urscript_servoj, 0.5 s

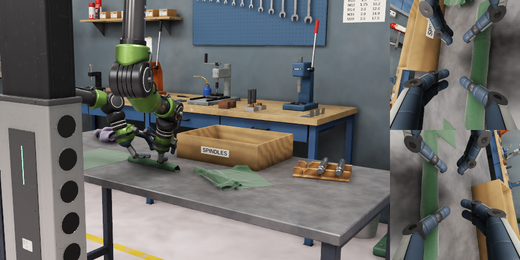R joints -21 -17 93 18 -65 -3, 410 -40 50, 67 42 -62, 68 -1 73, 19, tips 0 -17 144, 12 19 147, -12 20 147. L joints -18 -18 93 19 -66 -6, 410 51 50, 66 -43 -61, -68 0 -73, 19, tips 0 17 144, 12 -19 146, -12 -19 147. Torso joints 840. Base. Camera -971 -1191 458, 79 59 -17, 60 -80 0
servoj([-0.3596, -0.3026, 1.6161, 0.3143, -1.1427, -0.0443]) # right
rq_move(216) # right
set_thumb([0.000, -0.017, 0.144]) # right
set_index([0.012, 0.019, 0.147]) # right
set_middle([-0.012, 0.020, 0.147]) # right
servoj([-0.3108, -0.3092, 1.6199, 0.3257, -1.1559, -0.1041]) # left
rq_move(216) # left
set_thumb([0.000, 0.017, 0.144]) # left
set_index([0.012, -0.019, 0.146]) # left
set_middle([-0.012, -0.019, 0.147]) # left
set_torso([0.840])
set_base([0.000, 0.000, 0.0000])

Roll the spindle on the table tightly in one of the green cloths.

servoj([-0.3219, -0.2268, 1.5421, 0.3182, -1.1560, -0.0799]) # right
rq_move(198) # right
set_thumb([0.000, -0.026, 0.146]) # right
set_middle([-0.012, 0.019, 0.147]) # right
servoj([-0.2762, -0.2355, 1.5513, 0.3280, -1.1730, -0.1350]) # left
rq_move(197) # left
set_thumb([0.000, 0.026, 0.146]) # left
set_middle([-0.012, -0.020, 0.146]) # left
set_torso([0.839])
